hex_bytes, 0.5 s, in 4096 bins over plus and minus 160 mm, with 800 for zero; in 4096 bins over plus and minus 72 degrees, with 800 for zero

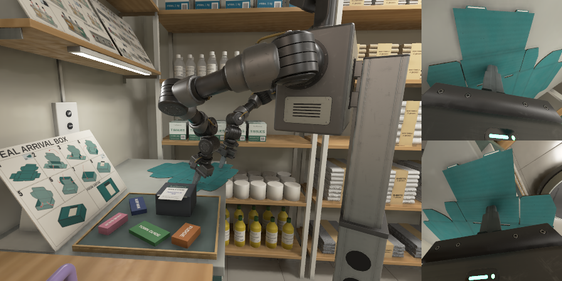R 62 379 1236, -30 95 11, 85 31 -42, 0. L -70 380 976, -32 91 27, -69 -41 59, 0. Base. Camera 396, 0 18 98, 100 -1 0

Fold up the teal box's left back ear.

4E96B675B6F16D582AFEE9BEA39799874812BE6FEE7FD8007FE
